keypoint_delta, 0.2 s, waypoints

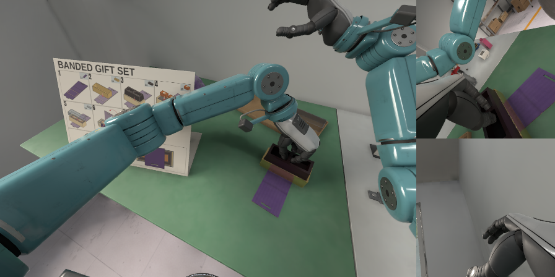R 152 73 418, -99 13 -5, -11 -53 84, 59, tips 15 10 124, 21 84 125, 4 84 125. L 218 348 246, 12 99 9, -83 5 56, 0, tips 15 -38 125, 16 -58 126, 6 -44 71. Base. Camera 414, 0 74 67, 100 0 0

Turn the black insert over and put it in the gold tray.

R500500501500498503501503495t500500500i500500500m500500500 L510506508484501484484502484t500496499i500504499m500500500 B500500500
